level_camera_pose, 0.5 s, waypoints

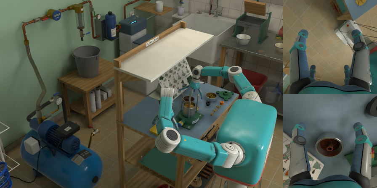R 392 1428 2163, -12 99 -4, -36 -8 -93, 126, tips 0 -77 121, 77 0 121, 0 98 106, -101 0 104. L 134 1174 1462, 0 100 0, 47 0 88, 126, tips 0 73 123, 73 0 123, 0 -73 123, -73 0 123. Base. Camera 1486, 0 55 84, 100 0 0
R598857791488599496464492407126t500500500i500500500m500500500r500500500 L533793616500600500547500588126t500500500i500500500m500500500r500500500 B500500500

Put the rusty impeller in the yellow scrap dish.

R594854789495600499463497407126m500486509r514500511
